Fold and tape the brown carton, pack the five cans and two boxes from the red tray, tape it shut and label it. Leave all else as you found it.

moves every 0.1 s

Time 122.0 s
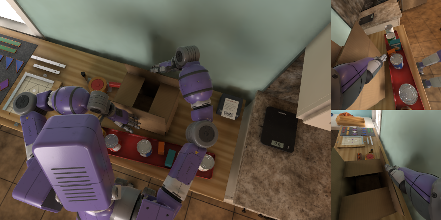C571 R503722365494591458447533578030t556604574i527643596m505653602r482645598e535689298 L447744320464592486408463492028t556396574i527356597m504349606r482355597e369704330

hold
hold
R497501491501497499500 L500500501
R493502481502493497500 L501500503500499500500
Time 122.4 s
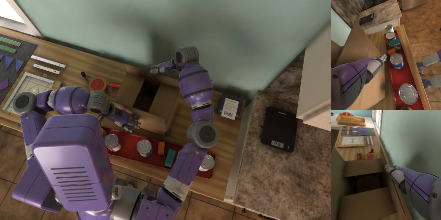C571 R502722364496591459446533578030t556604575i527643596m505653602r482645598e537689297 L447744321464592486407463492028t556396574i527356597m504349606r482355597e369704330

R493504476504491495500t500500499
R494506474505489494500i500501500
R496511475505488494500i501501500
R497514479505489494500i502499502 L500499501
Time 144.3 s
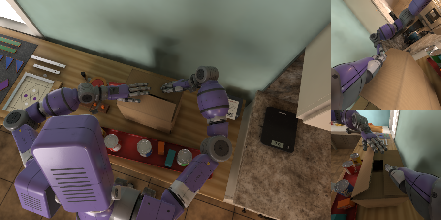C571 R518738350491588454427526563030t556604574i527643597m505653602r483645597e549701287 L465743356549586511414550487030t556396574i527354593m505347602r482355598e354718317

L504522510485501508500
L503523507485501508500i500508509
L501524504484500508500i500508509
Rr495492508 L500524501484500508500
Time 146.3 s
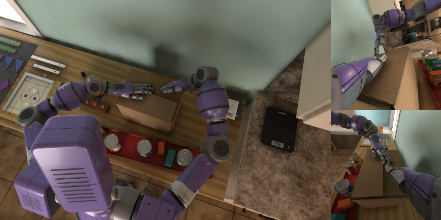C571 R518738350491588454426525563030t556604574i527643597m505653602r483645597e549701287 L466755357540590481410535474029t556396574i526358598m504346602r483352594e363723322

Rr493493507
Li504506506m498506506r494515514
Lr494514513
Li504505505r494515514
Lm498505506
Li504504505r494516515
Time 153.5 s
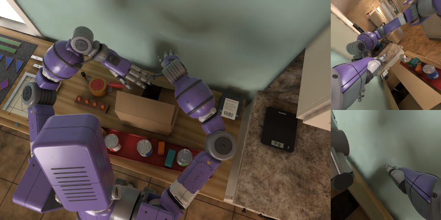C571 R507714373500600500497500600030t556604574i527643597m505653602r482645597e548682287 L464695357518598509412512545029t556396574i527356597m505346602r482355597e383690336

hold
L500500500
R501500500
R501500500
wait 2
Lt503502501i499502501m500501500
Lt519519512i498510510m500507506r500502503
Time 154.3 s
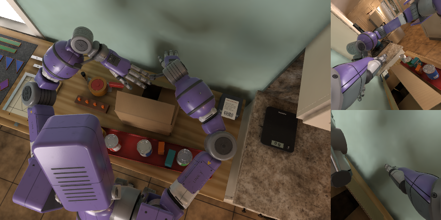C571 R507714373500600500497500600030t556604574i527643597m505653602r482645597e548682287 L464695357518598509411512545029t556396574i527357598m505347602r482355597e383690336

Lt521548530i496521518m499517514r502511511
Lt500576545i495529522m499530519r503519516
Lt456589539i496527517m499533516r504532520
Lt442571521i498518509m500525509r503525513
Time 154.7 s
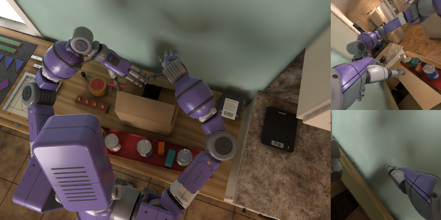C571 R507714373500600500497500600030t556604574i527643597m505653602r482645597e548682287 L464695357518598509411512545073t562469620i522386621m504377622r485376614e383690336

Lt458542504m500517504r502518507
Lt483519497
Lt491507498m500504500
hold
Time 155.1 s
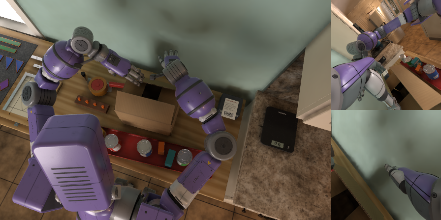C571 R507714373500600500497500600030t556604574i527643597m505653602r482645597e548682287 L464695357518598509411512545096t519512623i521394624m504394626r487393621e383690336

Rt504498500
Rt523479509i498496503m500497502r501499501 Lt499500500
Rt529447526i496491507m500491505r502498502
Rt509415537i495489508m499486505r504492505
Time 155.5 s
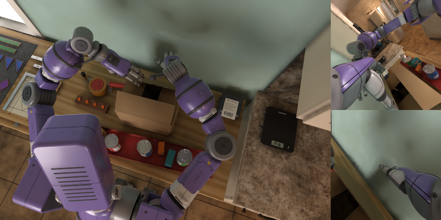C571 R507714373500600500497500600045t577584584i525639601m505649605r483644598e548682287 L464695357518598509411512545096t515512623i521394624m504393625r487393621e383690336

Rt465399532i496491506m499482503r504491504
Rt434410509r503490504
Rt444447496m500493500
Rt470473489r501496501
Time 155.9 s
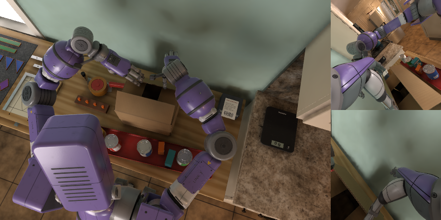C571 R507714373500600500497500600096t526473613i521630607m504631608r487632604e548682287 L464695357518598509411512545096t515512623i521394624m504393625r487393621e383690336

Rt489490493
Rt500495495
Rt497499498
Rt498500499
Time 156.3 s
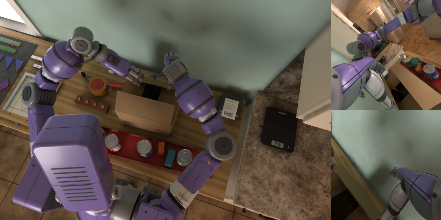C571 R507714373500600500497500600096t517463607i521630607m504630608r488630604e548682287 L464695357518598509411512545096t515512623i521394624m504393625r487393621e383690336

Rt498500499 B500503500
B499506500
B499510500
B499513500
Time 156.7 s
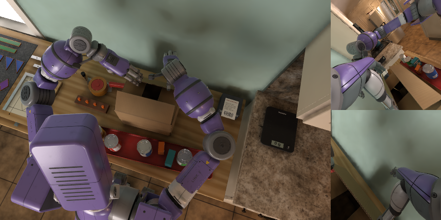C571 R505714373500600500497500600096t515464606i521630607m504630608r488630604e546682287 L462695358517598509411512545096t515512623i521394624m504393625r487393621e381690337

B499516500
B498518500
B498521500
B498524499
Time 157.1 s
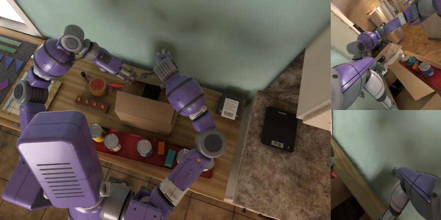C571 R498714375500600500497500600096t515464606i521630607m504630608r488630604e539682289 L455695360517598509411512545096t515512623i521394624m504393625r487393621e374690338

B497527499
B497529500
B497531500
B497533500
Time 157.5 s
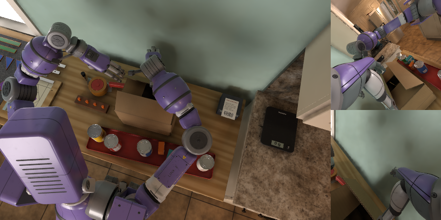C571 R486714378500600500497500600096t515464606i521630607m504630608r488630604e527682291 L443695362518598509411512545096t515512623i521394624m504393625r487393621e362690341

B497535499
B497536499
B496538500
B496539500
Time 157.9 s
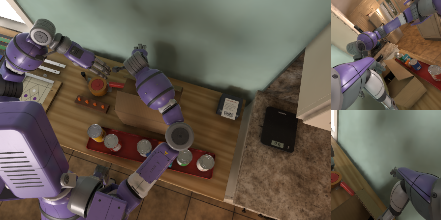C571 R471714381500600500498500600096t515464606i521630607m504630608r488630604e512682295 L428695366518598509411512545096t515512623i521394624m504393625r487393621e347690345

B496539500
B497540499
B496541499
B496542499
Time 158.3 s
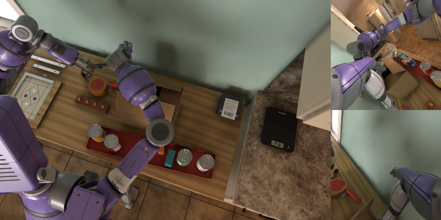C571 R455714385500600500498500600096t515464606i521630607m504630608r488630604e496682298 L412695370517598509412512545096t515512623i521394624m504393625r487393621e331690349

B496541500
B496540500
B496539500
B497537500
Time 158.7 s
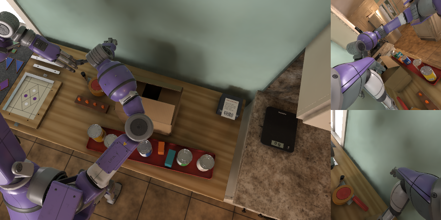C571 R438714389500600500498500600096t515464606i521630607m504630608r488630604e479682302 L395695374518598509412512545096t515512623i521394624m504393625r487393621e314690353

B497537499
B497535499
B497534500
B497532500
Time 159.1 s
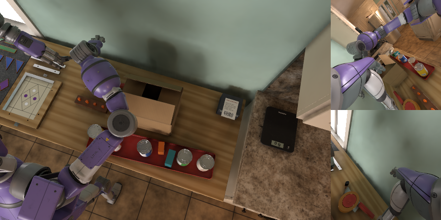C571 R424714392500600500498500600096t515464606i521630607m504630608r488630604e465682306 L380695377518598509412512545096t515512623i521394624m504393625r487393621e300690356

B497531500
B497528499
B498525500
B498522500
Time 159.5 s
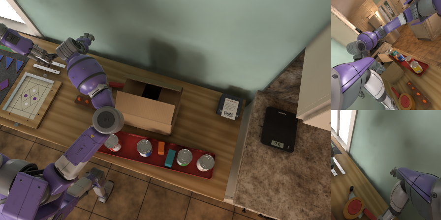C571 R412714395500600500498500600096t515464606i521630607m504630608r488630604e453682309 L369695380518598509412512545096t515512623i521394624m504393625r487393621e288690359

B498519500
B498516499
B499514500
B499511500
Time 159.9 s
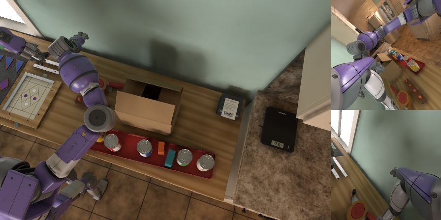C571 R405714397500600500498500600096t515464606i521630607m504630608r488630604e446682310 L362695382518598509412512545096t515512623i521394624m504393625r487393621e281690361

B499507500
B500504500
hold
hold
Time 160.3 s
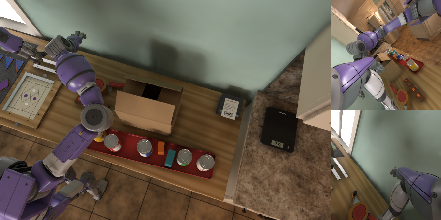C571 R403714397500600500498500600096t515464606i521630607m504630608r488630604e444682311 L360695382518598509412512545096t515512623i521394624m504393625r487393621e279690362

hold
hold
hold
R500517500t500505505i500495505m500495505r500495505 Lt500495501i500510501m500505500r500506500
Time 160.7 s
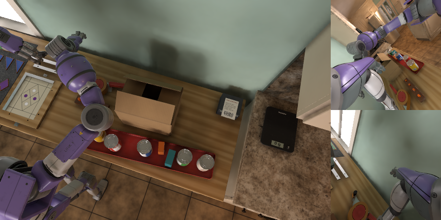C571 R403714397500600500498500600096t515464606i521630607m504630608r488630604e444682311 L360695382518598509412512545096t515512623i521394624m504393625r487393621e279690362

R500535500t500511509i500489509m500489509r500490509 Lt500490501i500515501m500511500r500512500
R500545500t500511509i500488510m500488509r500489509 Lt500489501i500515501m500513500r500513500
R500543500t500509506i500494504m500494504r500495504 Lt500487500i500506500m500512500r500512500
R500542499t500503503i500499500m500499500r500496503e504518498 Lt500495500i500504500m500501500
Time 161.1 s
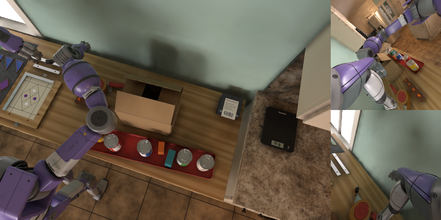C571 R403730397500600500498500600096t515475615i521619616m504619617r488620613e446690310 L360695382518598509412512545076t515500624i521411625m504407625r487408621e279690362

R500543499t500503501i500495502m500497501e503517498 Lt501481500i500513500m500505500
R500543500t500494496i500499501m500498501 Lt500497500i500502500m500504500
R500543500t500499499i500499502m500498502 Lt500486500i500506500m500506500
R500542500t500506503i500498501m500499501 Lt499506500i500494500m500502500
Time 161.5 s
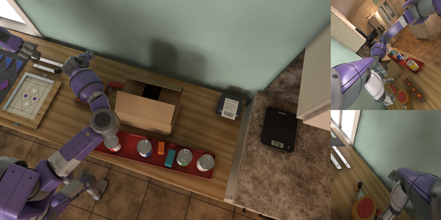C571 R403748397500600500498500600096t515473614i521617617m504617618r488618615e446698310 L360695382518598509412512545059t515489625i521417625m504412625r487411621e279690362

R500543499t501524509i500488504m500494502 Li500496500
R500543499t500499500i501500500m500501500e497519500
R500544500t500500499i500499501m500499501e496519501
R500541500t499489496i500506498m500503499e495519501
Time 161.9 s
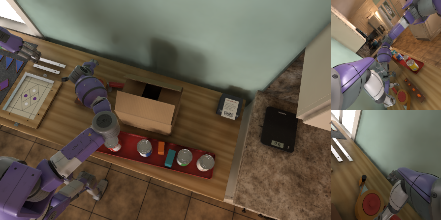C571 R403766397500600500498500600096t515482619i521614619m504616619r488618615e445706310 L360695382518598509412512545066t514494625i521413625m504413625r487411621e279690361

R500543499i500503499
R500540500
R500540500t500498499
R500533500500500500500
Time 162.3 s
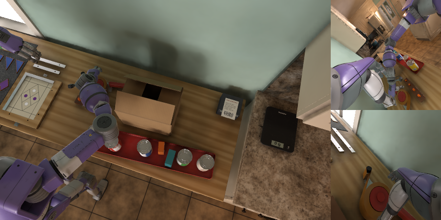C571 R403783397500600500498500600096t515477617i521617618m504617619r488618615e442716310 L360695382518598509412512545066t514494625i521413625m504413625r487411621e279690361

R500526500
R500522500
R500519500
R500510500
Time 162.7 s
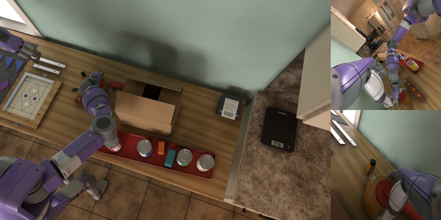C571 R403793397500600500498500600096t515477617i521617618m504617619r488618615e440721310 L360695382518598509412512545066t514494625i521413625m504413625r487411621e279690361

R500504500
Re501497502
hold
hold
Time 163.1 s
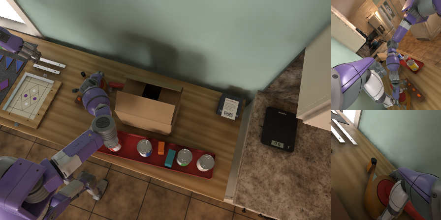C571 R403794397500600500498500600096t515477617i521617618m504617619r488618615e440721311 L360696382518598508412512545066t514494625i521413625m504413625r487411621e279691362

hold
hold
Rt500505503i500494504m500496503r500495503
hold
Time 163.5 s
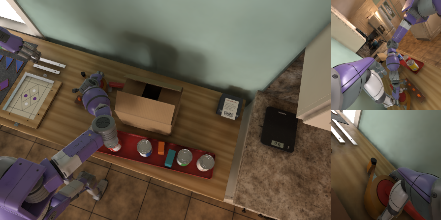C571 R403794397500600500498500600096t515479618i521614620m504615620r488615617e440721311 L360695382518598509412512545066t514494625i521413625m504413625r487411621e279691362

Ri500493504m500495503r500495503
Ri500497501m500495503r500495503
Rt500497498m500495503r500495503
Rm500495503r500495503
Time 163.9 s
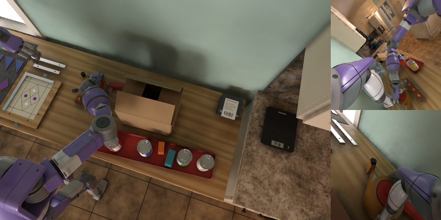C571 R403794397500600500498500600096t515480619i521611621m504609624r488609621e440721311 L360695382518598509412512545066t514494625i521413625m504413625r487411621e279691362

Rm500495502r500495501
Rm500495501r500495501
Rm500495500r500495500
Rm500495500r500495500
Rm500500501r499499500
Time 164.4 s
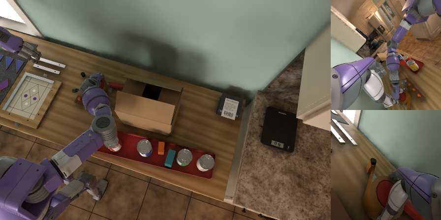C571 R403794397500600500498500600096t515478617i521611621m504603625r488601622e440721311 L360695382518598509412512545066t514494625i521413625m504413625r487411621e279691362

Rt500516505i500491503m500495501
Rt501533508i499481505m500490501
Rt502546505i499474505m500485500
Ri499476504m500484500
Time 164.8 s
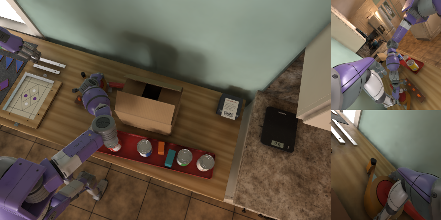C571 R403794397500600500498500600096t515488621i521606623m504603626r487602622e440721311 L360695382518598509412512545066t514494625i521413625m504413625r487411621e279691362

Rt501541502i499474504m501481499r500498500
hold
R500501500i499473505m501480500
Rm501479500
hold
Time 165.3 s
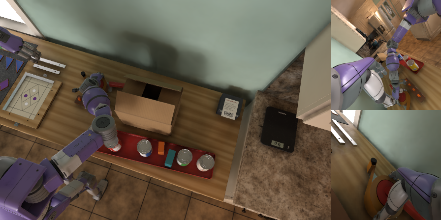C571 R403794397500600500498500600096t516490622i522608622m504604625r487601622e440721311 L360695382518598509412512545066t514494625i521413625m504413625r487411621e279691362

Rt499538501i499470505m501477500r501492501
R500494500
R500482500
R499469499500498500500
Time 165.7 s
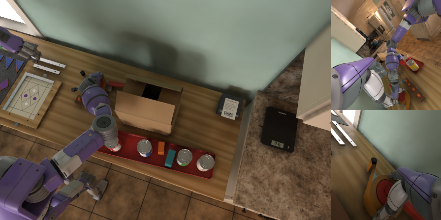C571 R403790397500600500498500600096t517490623i522609622m504605625r487600622e441720311 L360695382518598508412512545066t514494625i521413625m504413625r487411621e279691362

R496463495499495499500
R491461487497490498500t497537500i498468505 L502500499
R484458480495483497500e511472497 L503500499
R481458474494479497500t495537501m501475500e511470496 L504500500
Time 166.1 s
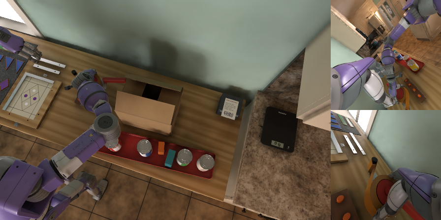C571 R399774390504600495480506598096t517489623i521609621m504606625r487601622e445711309 L361695382518598509412512545066t514494625i521413625m504413625r487411621e279690362

R480458472494477498500e509472496 L504500500
R481458471494477498500e508475495 L504500500
R480456471495476499500e506476496 L504499499
R480457471496477499500e505478496 L503499500
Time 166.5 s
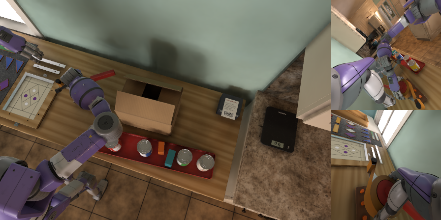C571 R391756378509599490449513585096t515490623i522607622m504605626r487600622e449700307 L363695382518598508412512545066t514494625i521413625m504413625r487411621e281690362

R481457471497477500500e504480496 L503499500
R481456472497476501500t497536500m501475499e503482496 L503500500
R481456472498476501500e501483498 L504500499
R481456472499477502500t496536501e500484499 L504500499
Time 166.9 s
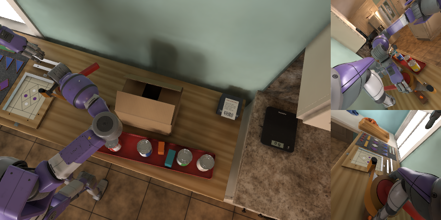C571 R383739366512599491424515563096t515490623i522609621m504606625r487601621e450692306 L364695382518598508412512545066t514494625i521413625m504413625r487411621e282690362

R481456473499477503500e499486500 L504500499
R481453473500476503500e498484500 L504499499
R482453473500476504500t496534501i498468506 L504500499
R482454474501477505500 L503500499
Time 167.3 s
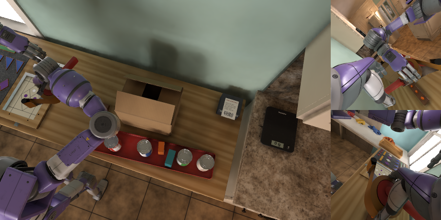C571 R376720355510599494406511534096t513490623i522608622m504605625r487600622e450686305 L366695382518598508412512545066t514494625i521413625m504413625r487411621e283689363

R482453476501477506500 L503501498
R482452476502477506500 L504500498
R482452477502478507500e491485506 L504501497
R486463483502483506500t499534501i498468505m501475500r501492501 L503501498
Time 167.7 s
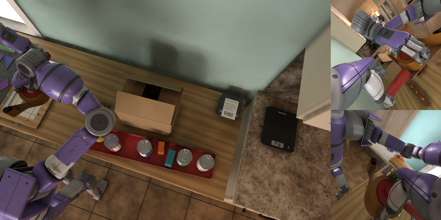C571 R368701345502600499400502503096t513488623i522608622m504605625r487600622e447681308 L367695381518598509412512545066t514494625i521413625m504413625r487411621e284689363

R493480491
R498495498500498501500
hold
hold
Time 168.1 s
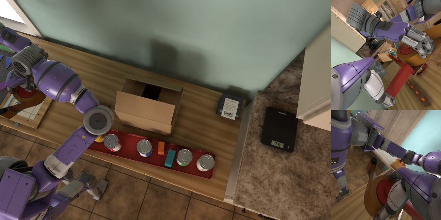C571 R367699344500600500400500498096t515490623i522608622m504604626r487600622e446680308 L367695381518598509412512545066t514494625i521413625m504413625r487411621e284690363

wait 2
L500499499
hold
R499498500 L500499500
hold
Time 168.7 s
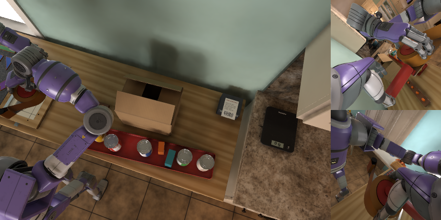C571 R367699344500600500400500498096t515488623i522608622m504605626r487600622e446680309 L367695381518598509412512545066t514494625i521413625m504413625r487411621e284689363

hold
R500499500
B500498500
B500496500
B500492501
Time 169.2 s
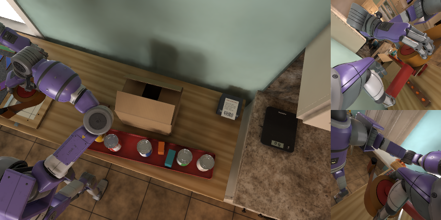C571 R367699344500600500400500498096t516488623i522608622m504605626r487600622e446680308 L368695381518598508412512545066t514494625i521413625m504413625r487411621e285689363

Rt497535501i497467505m501474500r502492501 B500489501
B500486501
B500484501
B500481502
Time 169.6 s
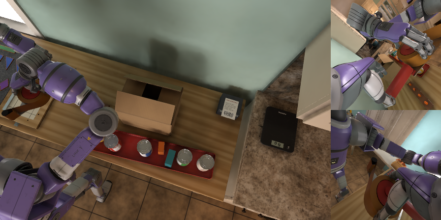C571 R372699342500600500400500498096t516489623i521608622m504604626r487600622e451680307 L373695379518598509412512545066t514494625i521413625m504413625r487411621e290689361

B500478502
B500475502
B500472502
B500470502
